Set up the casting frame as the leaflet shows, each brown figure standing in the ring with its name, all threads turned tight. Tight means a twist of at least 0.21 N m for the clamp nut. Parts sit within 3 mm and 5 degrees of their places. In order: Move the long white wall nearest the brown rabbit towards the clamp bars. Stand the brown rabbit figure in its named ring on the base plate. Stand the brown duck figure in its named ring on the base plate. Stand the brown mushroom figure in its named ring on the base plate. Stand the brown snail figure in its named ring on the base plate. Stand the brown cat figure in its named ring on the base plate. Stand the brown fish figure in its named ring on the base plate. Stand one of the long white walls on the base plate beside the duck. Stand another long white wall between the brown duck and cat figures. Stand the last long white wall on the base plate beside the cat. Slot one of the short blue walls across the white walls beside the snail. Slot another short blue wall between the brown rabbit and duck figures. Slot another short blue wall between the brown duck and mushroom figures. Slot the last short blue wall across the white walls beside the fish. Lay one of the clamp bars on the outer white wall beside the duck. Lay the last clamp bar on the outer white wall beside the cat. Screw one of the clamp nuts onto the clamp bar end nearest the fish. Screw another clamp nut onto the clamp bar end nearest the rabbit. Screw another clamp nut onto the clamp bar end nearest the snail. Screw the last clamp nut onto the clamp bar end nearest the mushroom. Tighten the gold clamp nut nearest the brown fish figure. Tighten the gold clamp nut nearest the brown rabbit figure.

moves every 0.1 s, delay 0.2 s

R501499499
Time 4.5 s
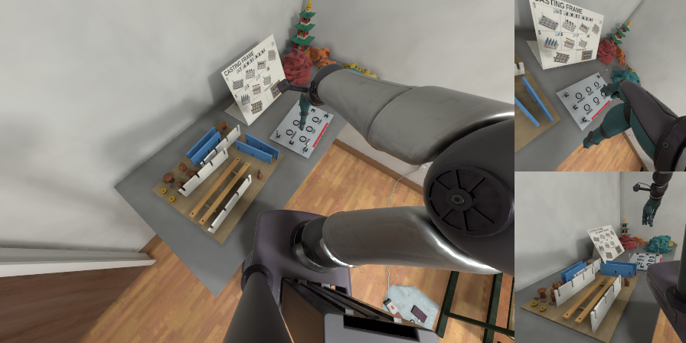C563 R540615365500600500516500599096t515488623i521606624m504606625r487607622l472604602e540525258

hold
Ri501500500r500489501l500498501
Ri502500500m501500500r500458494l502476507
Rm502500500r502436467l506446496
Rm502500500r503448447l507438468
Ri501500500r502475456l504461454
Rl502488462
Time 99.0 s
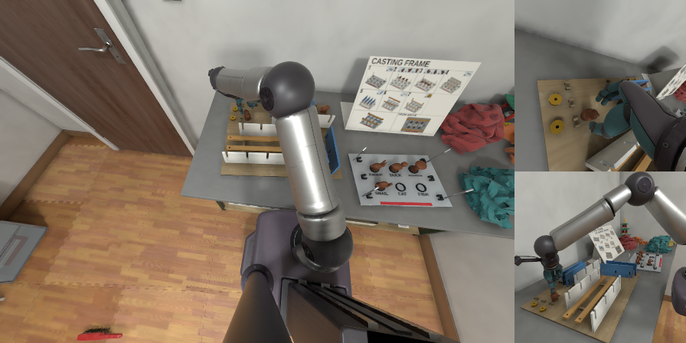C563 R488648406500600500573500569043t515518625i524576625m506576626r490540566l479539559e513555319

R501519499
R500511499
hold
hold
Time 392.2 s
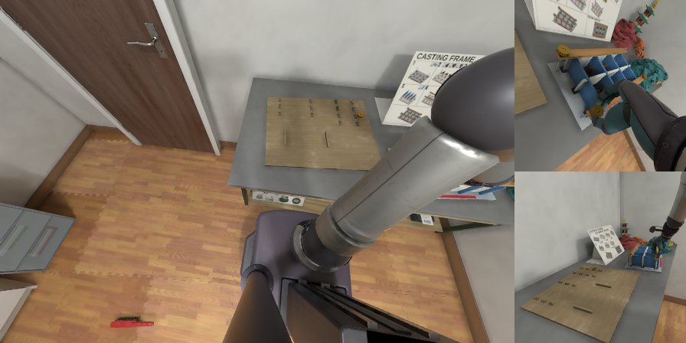C563 R650638310498600500590502544020t515530624i524565625m506565625r490543556l478542551e559532287

R499496502499548499500
R499496502499553498500
R498497501499558498500
R498499500499563499500
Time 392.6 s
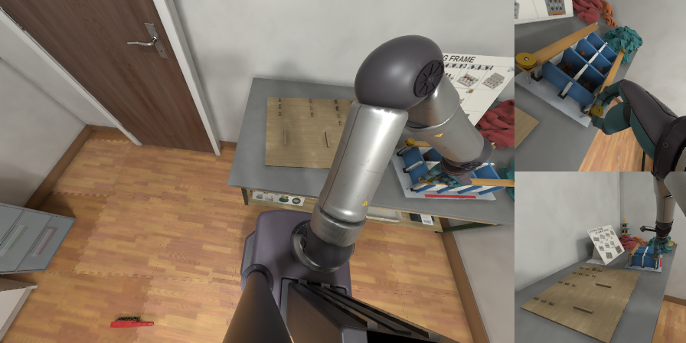C563 R650638310498600501600502496020t515530624i524566625m506565625r490543556l478542551e546544312

R499499499499569499500
R499500499499567499500t501505499i499495499m500496499e526579536
R499499499498552500500t500501500i500499500m500499500
R499498499499524500500t500498500i500502500m500502500
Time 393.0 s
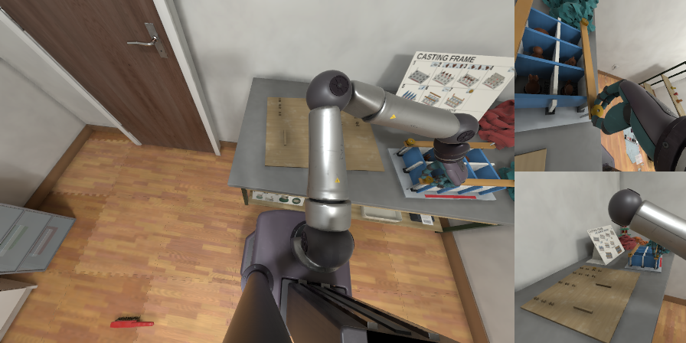C563 R650638310499600501577501436020t515531624i524566625m506565625r490543556l478542551e541573336

R499497499499485500500t500496500i500504500m500504500
R499497499500454500500t500496500i500504500m500505500e474457483
R498498499500437500500
R498498498500432500500t500497500i500501500r500498504l500498504
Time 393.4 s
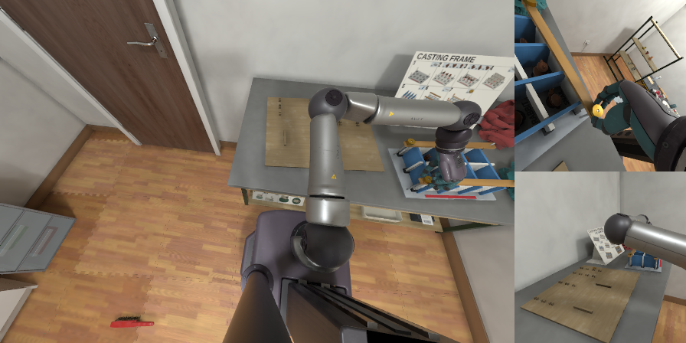C563 R650638309500600500549500413024t515528624i524568625m506567625r490543556l478542551e546584341

R499498499499434499500t500497500m500501500r500499504l500499503
R500497500500438499500r500498507l501498506
R501497500500444498500
R501496500500450498500r500500503l500500503e540433403
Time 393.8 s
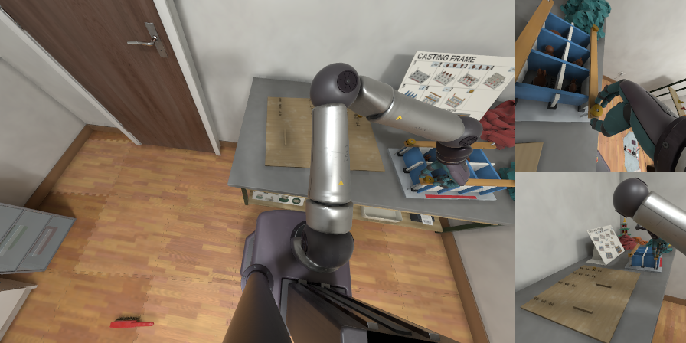C563 R650637310498600501593502464031t515524624i524571625m506570625r490541559l478541553e541559328

R501495500501454497500r500500502l500500502e540452410
R501495500501455498500r500500502l500500502
R501495499501454498500t500499500l501499502
R501496499501452498500r500500502
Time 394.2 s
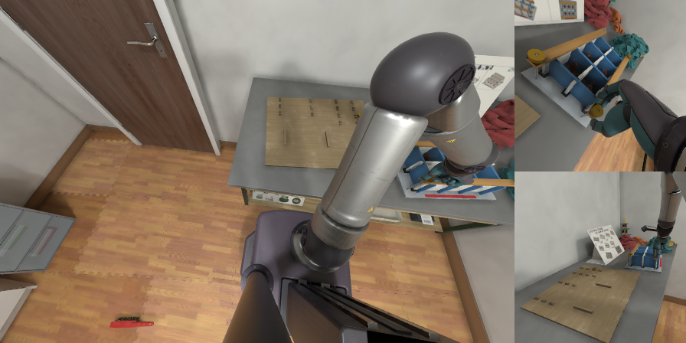C563 R650638310498600500598502520033t515523624i524571625m506571625r490541564l478540557e552536299

R501497499501446498500
R500498499502436499500
R500499498502428499500
R500500497502422500500e556524498
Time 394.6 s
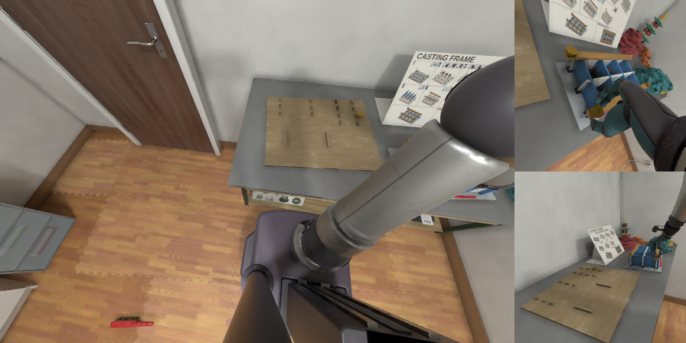C563 R650637310499600499576502565033t515522624i524571625m506571625r490541566l479539559e563531282

R500500497502420500500
R499501498501420501500
R500500498501420501500
R500500498500420501500
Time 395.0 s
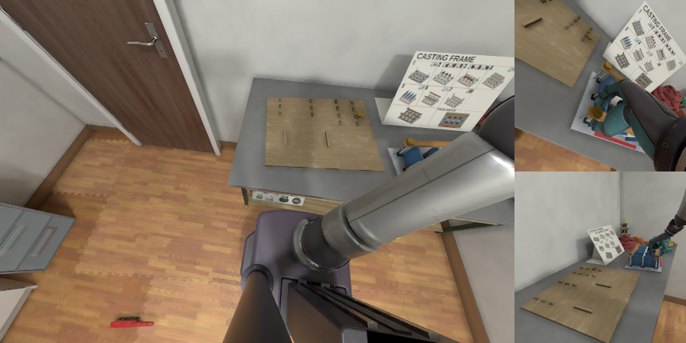C563 R650637310501600499505501600034t515522624i524571625m506571625r490541566l479539560e579537279

R500500498500420502500t500504500i500496500m500495500e541540519
R500502499499420502500
R499503500499431502500t500504500i500496500m500495500
R499502500500453501500t500503500i499495500m500495500
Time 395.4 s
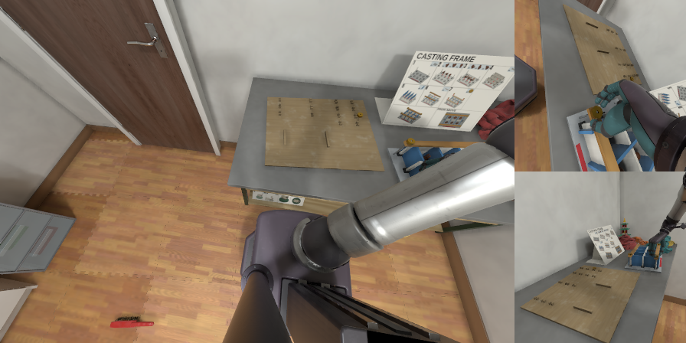C563 R650637310502600500427501569032t515523624i524570625m506570625r490541566l479539560e594548282

Rt500503500
Rt500503500m500499500
R499500499t500502500i500499500m500499499
Rt500507498i500497499m500496498r500500498l500500498
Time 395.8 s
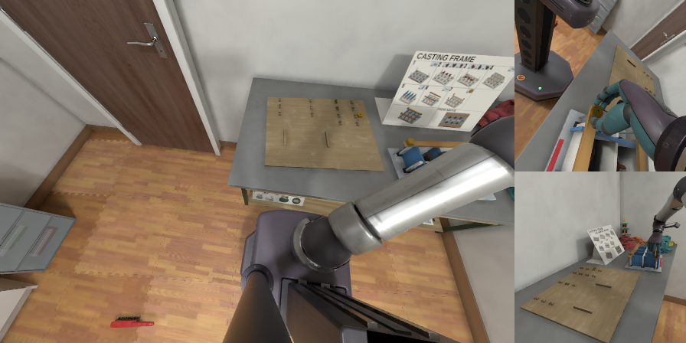C563 R650638310500600501401500515023t515527624i524565625m506564626r490541566l479539560e599555287

Rt501511497i499495498m500493497r500500497
Rt501512497l501500497
Rt500512497i499494499m500493498r500500497
R499500499r500500497l501501497
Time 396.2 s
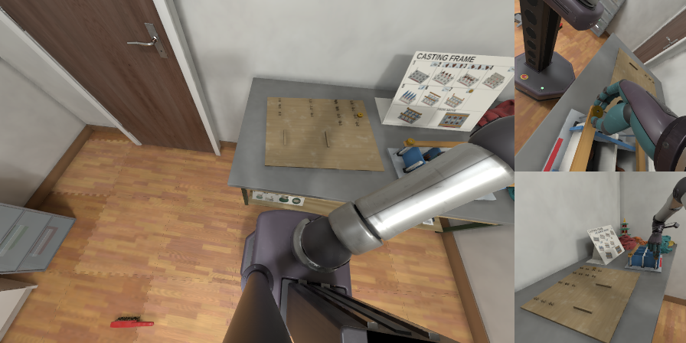C563 R650638310500600500401500513021t515528624i524564625m506564625r490541565l479539558e599556287

hold
Rr500500497l500500498
Rl500500498
hold
Rr500501497l500501498
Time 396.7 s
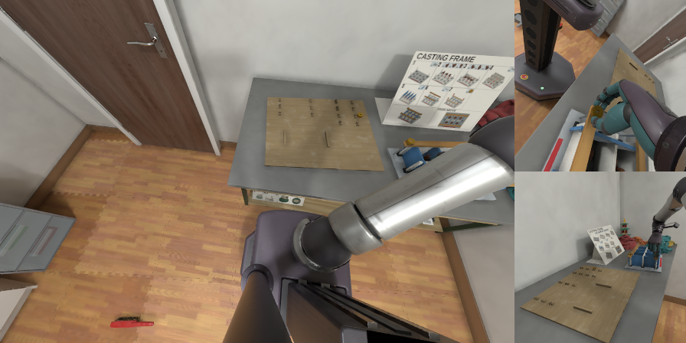C563 R650638310500600500401500513020t515528624i524563625m506563625r490540560l479540554e600556287

hold
R499500499500502500500
R499500499500521500500
R500499499500545500500r499501499l500501499
R500499498500564500500e483475482
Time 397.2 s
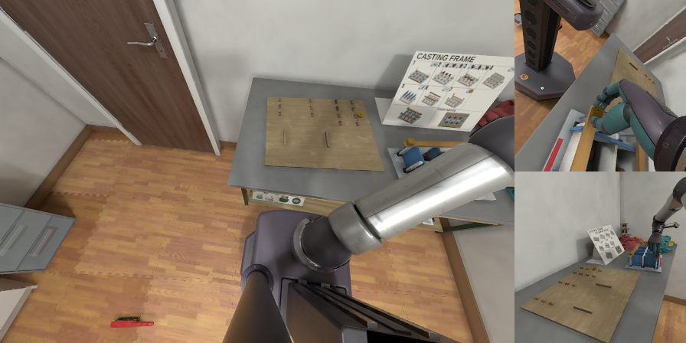C563 R650638310500600500401500513020t515528624i524563625m506563625r490541557l479541552e600556287

R500499498500574500500
R499499498500578500500
R499500497501580500500
R499500497501580500500
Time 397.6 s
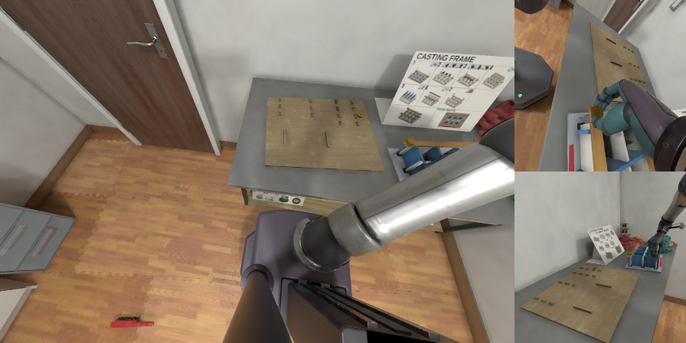C563 R650638310500600500423500563020t514528624i524563625m506563625r490542556l478541551e596550283

R498499497501581500500e444466493
R498499497500581500500
R498499497500580500500
R499498498500573499500
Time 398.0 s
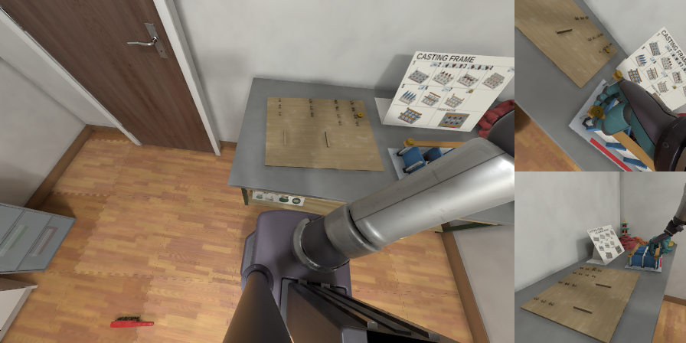C563 R651638310500600500497500600020t514528624i524563625m506563625r490542556l478542551e582539279

R499498499500566499500t503511497i499495498r500501499
R499498499500558499500
R499498500500552499500e462503540
R499498500500547499500
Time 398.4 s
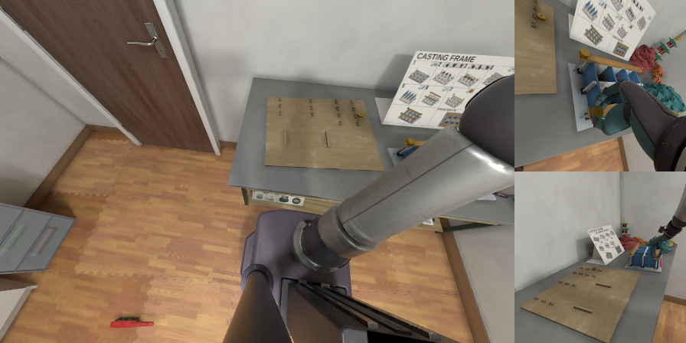C563 R651638310499600499571501571020t514529624i524564626m506564626r490542556l478542551e565532280

R499497500500543498500
R499497500500543498500e453541586
R499496501499547499500
R498496501499552499500
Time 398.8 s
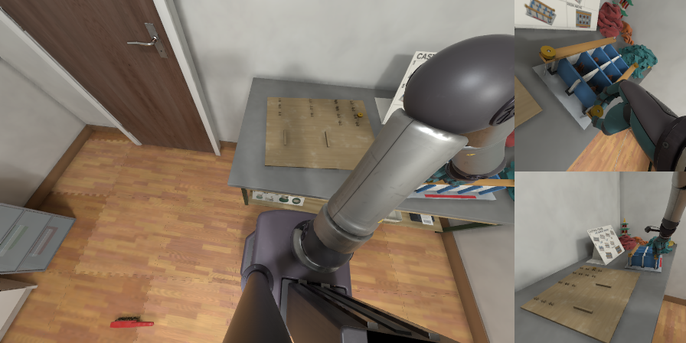C563 R651638310498600500597502524020t515529624i524564625m506564626r490543556l478542551e554534295

R498497501499557499500
R498499500499561498500
R498500500499567499500
R498500499499570499500t501507499i499494499m500494498
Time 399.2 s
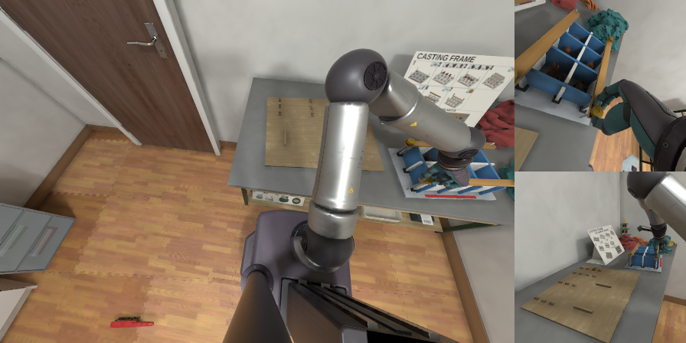C563 R650638309498600501596502471020t515529624i524564625m506564626r490543556l478542551e542556325

R499499499499557499500t500502499i500498499m500498499
Rt500499500i500501500m500501500
R499498499499496500500t500497500i500503500m500503500e498500500
R499497499500462501500t500495500i500505500m500505500e478467488
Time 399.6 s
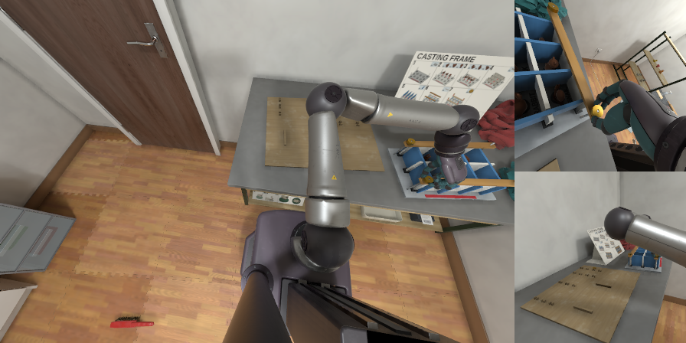C563 R650638309500600501554500416020t515529624i524564626m506564626r490543556l478542551e544582340

R498497499500441501500t500493500i499506500m500508499r500500503l500500503
R498498499500434500500t500496501m500505500r500499504l500499503
R499498499500435499500i499502500r500498507l501498506
R500498499500437499500r500499504l500499504
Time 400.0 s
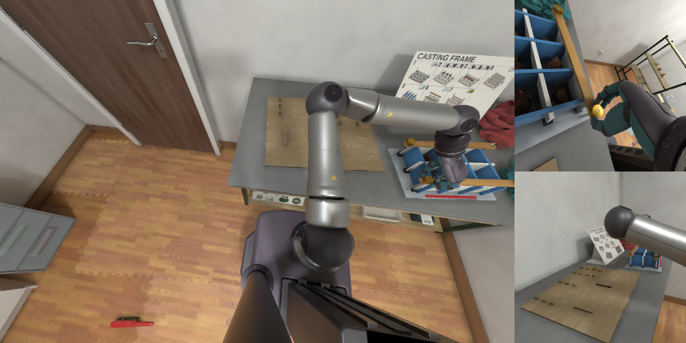C563 R650638309499600501570501429030t515524624i524569625m506569626r490543556l478542551e542577338

R500497500500443498500r500501504l500500503
R501496499500449498500r500500502l500500502
R501495500500453497500r500500502
R501495500501456498500e539462415
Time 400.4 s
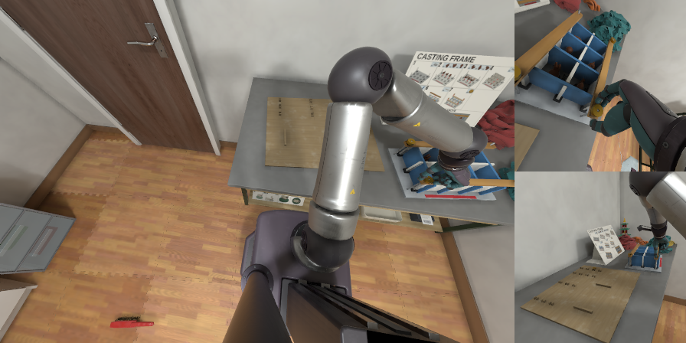C563 R650638309497600500599503489035t515522625i523572625m506572626r490541563l478540557e545547316

R501495500501455498500r500499501l501500501e537476429
R501495499501453498500r500499501e534488446
R501496499501449498500
R500497499502440499500r500500501l500499501
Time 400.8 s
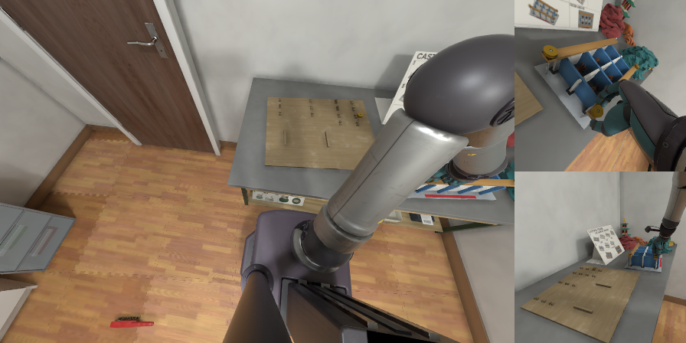C563 R650638310498600499593502538035t515522625i523572625m506572626r490541565l478540558e557532289

R500499499502431499500r500500501
R500500498502424500500
R500500497502421500500
R500500497502420501500
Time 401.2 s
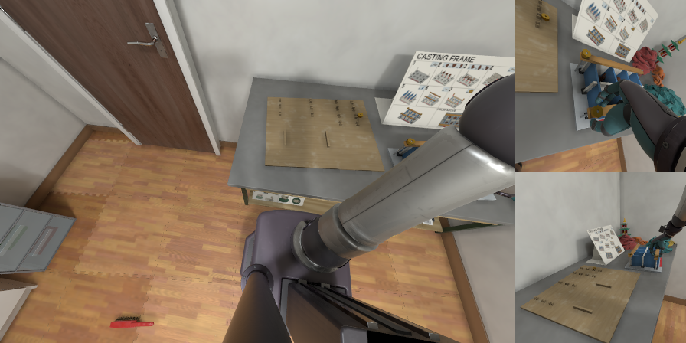C563 R650637310499600498554502584035t515522625i523572625m506572626r490540566l479539560e569532279

R500500497501420501500e555537509
R500500498501420501500
R500500499500419501500t500507500i500495500m501494500
R499501499499419502500
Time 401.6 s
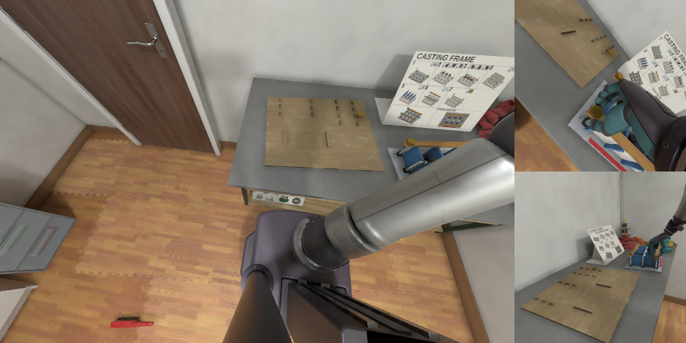C563 R650637310501600499471501596035t515522625i523572625m506572626r490540566l478539560e586541279

R499503500499424502500i500495500m500494500
R499503500499444502500t500504500i500495500m500495500
Rt500503499i500499500m500498499
Rt500508497i500498499m500497498r500500498l500501498
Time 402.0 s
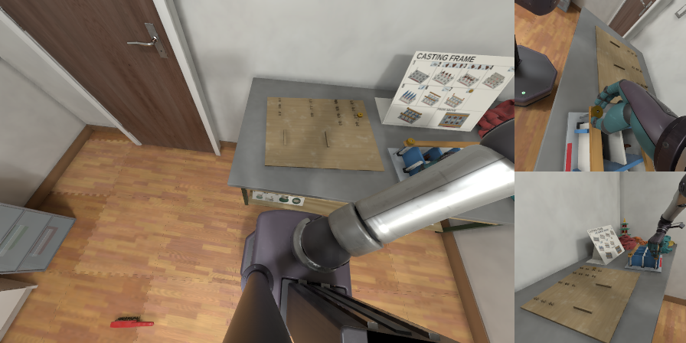C563 R650638310501600500408501540024t515528625i523567625m507567626r490540566l478539560e598553284

R499500499500495500500t500513496i499496498m500495497r500500497l501500497
Rt500513496l501501497
Rt499511497r500500497l501501497
Rt499508498i500498500m500496499r500500497
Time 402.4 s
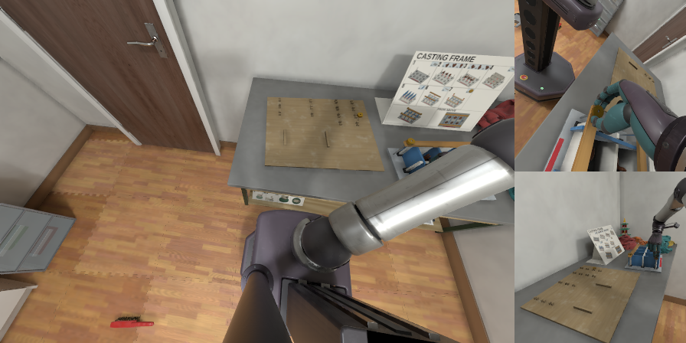C563 R651638310500600500401500514021t516529624i523565625m506565625r490540565l478539558e600556286

R498499500500504500500l500500498
R498499499500524500500r500500497l500500498e495493496
R498498499500547500500t499509498l500500498
R498498499500566500500t499511497i500497499m499495498r500501497l500501498
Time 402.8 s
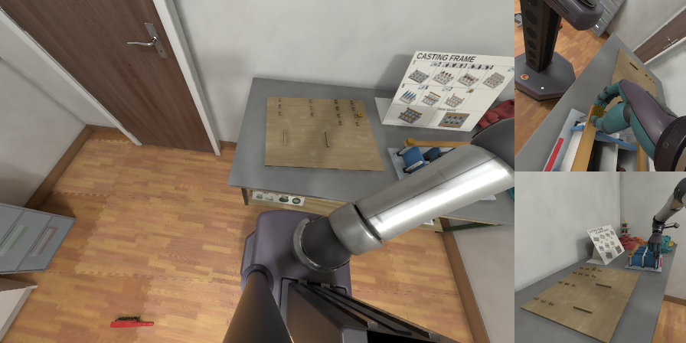C563 R651638310500600500401500513021t516529624i523565625m507565625r490540561l479540555e600556286

R499498499500575500500t500510497i500498499r500501497l500501498
R499498498501578500500t501511497l500501498
R499498498501579500500t501512497i499497499r500501498
R499498498501580500500t501513497m500494498e449463491
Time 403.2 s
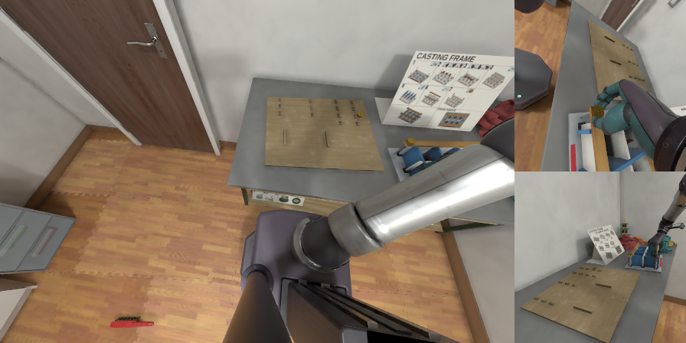C563 R650638310500600499425501566020t514529624i524564625m506565625r490541558l478541553e595549282

R498498498501580500500r500502499
R498498498501580499500
R499498498500578499500
R499497499500571499500
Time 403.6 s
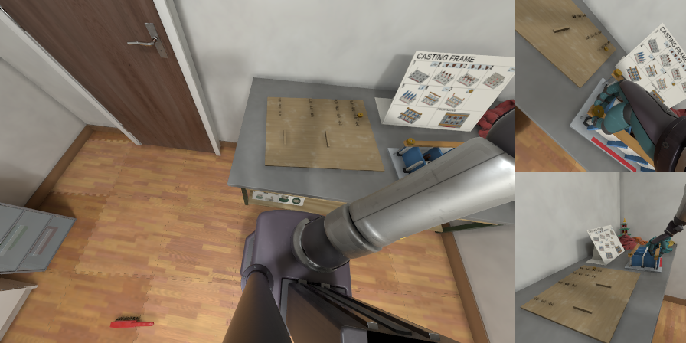C563 R650638310499600499501501600020t515530624i523564625m506565625r490542556l478541551e581538279

R500497500500564499500
R500497501500556499500
R501497500500550499500e462505543
R501497500500545499500
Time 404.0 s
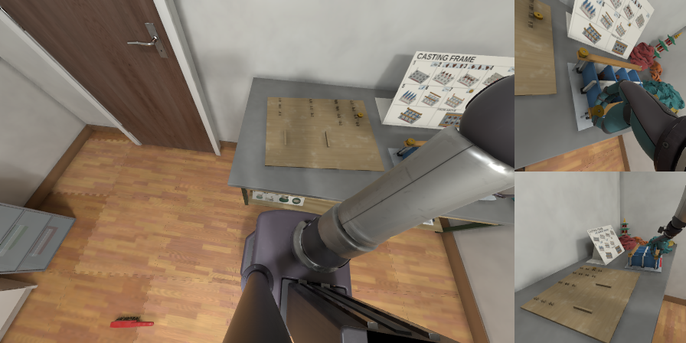C563 R650638310499600500573501569020t515531624i523565625m506566625r490543556l478541551e565531280

R500496500500542498500
R500496500499543499500t501507498i499497499m500494498r499500500
R500496500499547499500
R500496501499553499500
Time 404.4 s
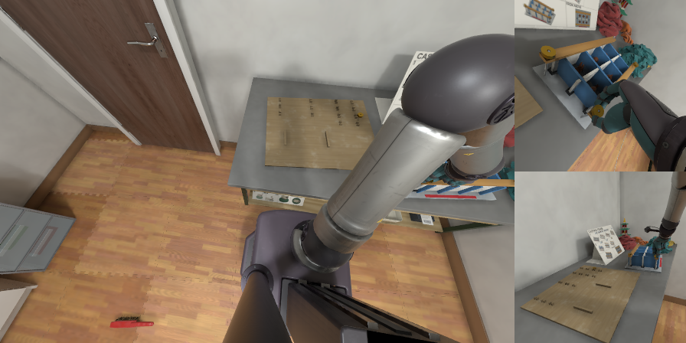C563 R650638310498600500597501524020t515531624i524565625m506566625r490543556l478541551e554534295

R499497500499558498500i500496499
R499498499500562498500
R499499498500568498500e505598558
R499499498500569499500t499505499i499497500m500496499
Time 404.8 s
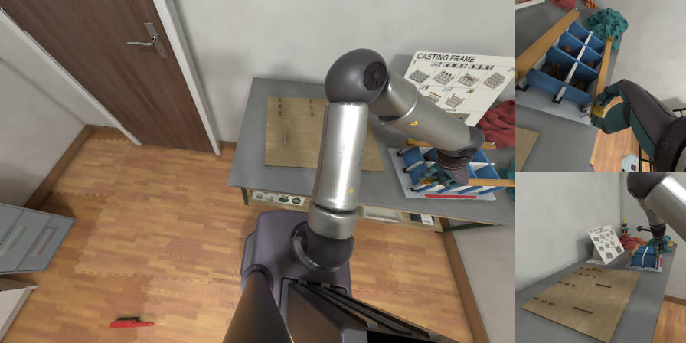C563 R650638310498600500595502470020t516530624i523565625m506566625r490543556l478541551e541556325

R499499498499556499500t500501500i499499500m500499500
R499498498499532500500t500499500i500501500m500501500
R499498498499493500500t500497500i500504500m500504500
R499497498500459501500t500494500i500506500m500506500e477464487
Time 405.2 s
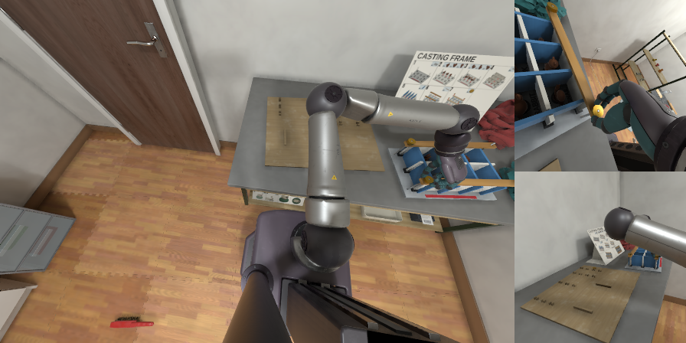C563 R650638310500600501554500416021t516530625i524565625m507567626r490543556l478541551e545582340

R498498499500440501500t500494500i500506500m500504500r500499502l500499504
R498498499500434500500i500502500r500498506l500499503
R499499499500435499500r500499504l501498506
R500498500500437499500t499500500r501497504l501499504
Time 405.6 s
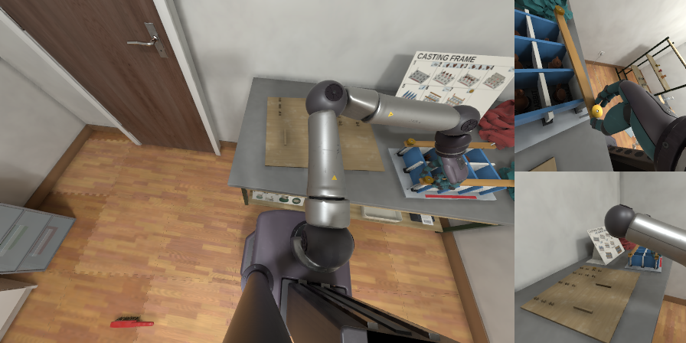C563 R650638309499600501571501430032t516524625i524571625m507572626r490543556l478541552e542576338

R500497500500443498500r501498504l500500503
R500496500500449498500l500500502
R500495500501454498500r500500502
R501495500501456498500r499501502l501499502
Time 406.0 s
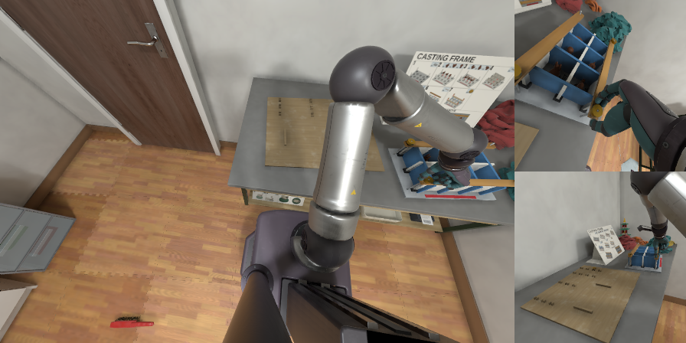C563 R650638309498600500600502491034t515522625i524571625m507572626r490539562l478539558e545546315

R501495500501455498500e536478430
R501495500501453498500e533489447
R501496500502449498500e533498465
R500498500502440499500
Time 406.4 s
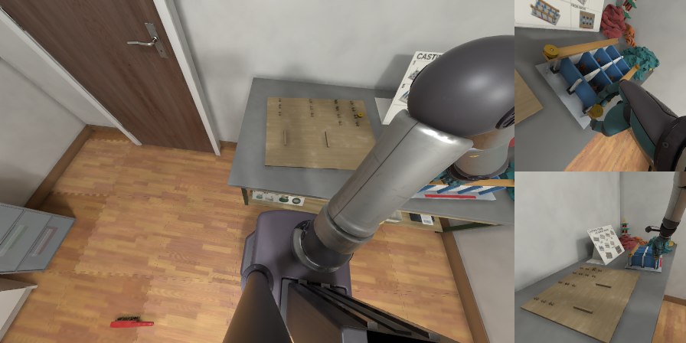C563 R650638310498600499592502539034t515523625i524571625m507572626r490540565l479539560e558532288

R500499499502431499500
R500500498502424500500
R499500497502421500500
R499500497502419501500
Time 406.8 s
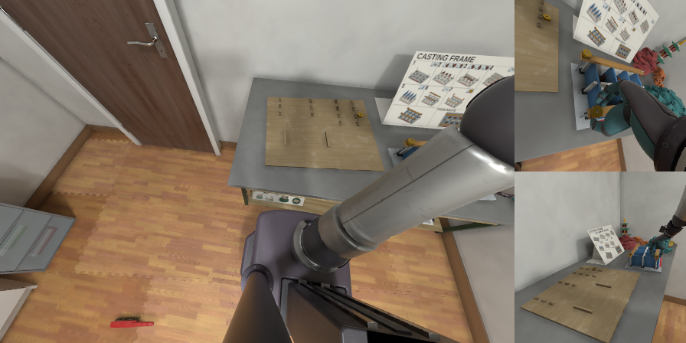C563 R650637310500600498553502585034t515523625i524571625m507572626r490540566l479539560e569533279

R499500498501419501500
R500500499501419501500
R500500499500419502500t500506500i500495500m500494500e544541518
R500501500500419502500
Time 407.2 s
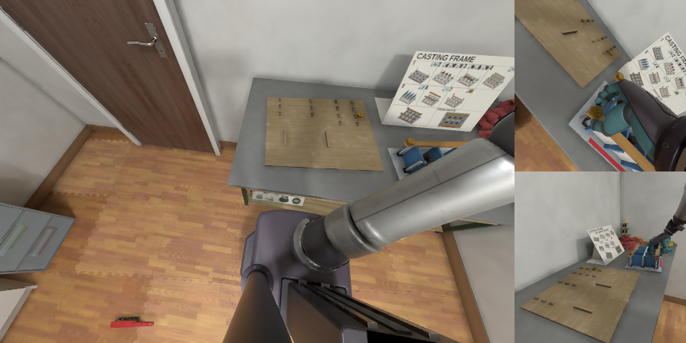C563 R650637310501600499470501595034t515523625i524571625m507572626r490540566l479539560e586541279

R499502500499425502500t500506500i500495500m500494500
R499502500499446501500t500505500i500495500m500495500
R499501500t500503499i500499500m500498499
Rt500508497i499498499m500497498r500501499l500501498
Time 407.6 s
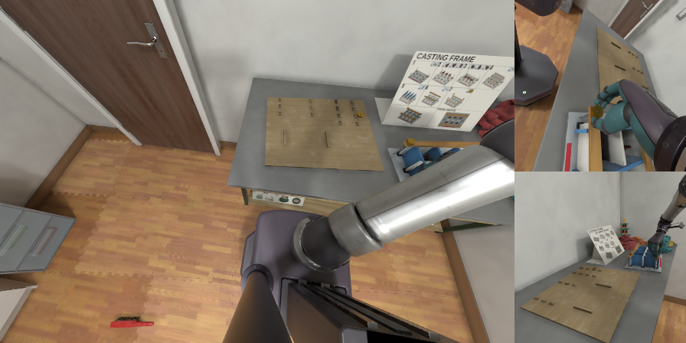C563 R650638310501600501408501538024t515528625i524566625m507566626r490540566l479539560e598553284

Rt500512496i499497498m500495497r500500497l501500497
Rt500512497i499496499m500494498l501500497
Rt499507498i500498500m500496499r500500497l501500497
R498499500500505500500r500500497
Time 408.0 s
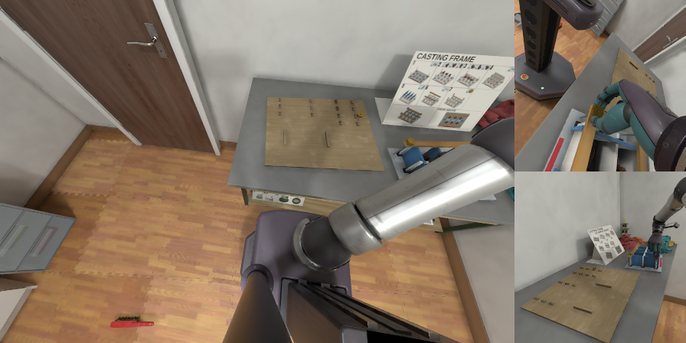C563 R651638310500600500401500513020t516529624i523565625m507565625r490540565l479539558e600556287

R498499499500526500500l500500498
R499499499500549500500t499509497r500500497l500500498
R499498499501567500500t499508498l500501498e480473481
R499498499501575500500r500501497l501501498
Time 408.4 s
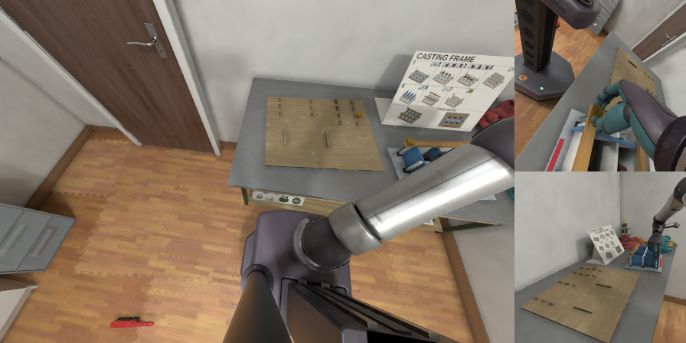C563 R650638310500600500402500520021t516529624i524564625m507565625r490540561l479539555e599555286

R499498498501578500500l500501498
R499499498501579500500t500509498r500501498l500501498
R499499498501580500500t501510498m499495498
R498499498501580500500t501511497i499497499m499494498r500501499l500501499
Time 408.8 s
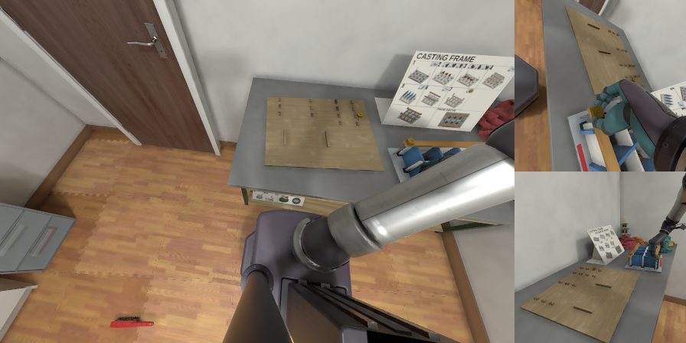C563 R650638310500600499442501581021t515529624i524564625m507565625r490540558l479540553e592546281

R498498498500579499500t501512497l500501499e442470499
R499498498500577499500t501513497i499496499m500493498r500501499
R500497499500571499500t501512497i500496499r499501499
R500497500500563499500r499502499
